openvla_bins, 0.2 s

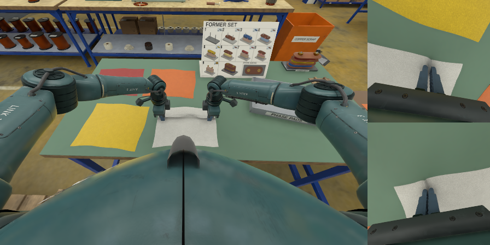R 131 -23 708, 1 57 82, -1 82 -57, 2. L -107 -26 710, 0 57 82, 1 -82 57, 7. Base. Head 0 55. Camera 1420, 0 -57 -82

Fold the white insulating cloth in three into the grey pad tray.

128 128 128 128 128 128 10 128 128 128 128 128 128 9 128 128 128 128 128
